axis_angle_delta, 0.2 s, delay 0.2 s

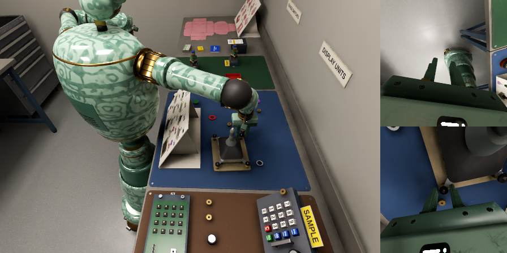R 255 -524 48, 0 0 -100, -55 84 0, 30. L 400 301 191, 0 0 -100, -7 -100 0, 30. Base. Camera -462 -746 848, 56 42 -71, 55 -83 -5

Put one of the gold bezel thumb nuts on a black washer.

right position: 1.7 0.0 2.0; rotation: 0.00 0.01 1.00 2.0
base: 0.0 0.0 0.0
